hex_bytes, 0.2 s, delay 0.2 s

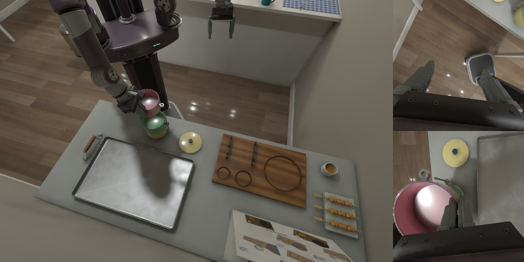R -231 644 437, 33 94 -2, -16 4 -99, 8. L 112 568 846, 0 95 -32, -100 -2 -5, 94. Base. Camera 890, -1 88 48, 100 1 0

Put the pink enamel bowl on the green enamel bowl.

7A78068F28167E380AFFF800800800800800800000800800800
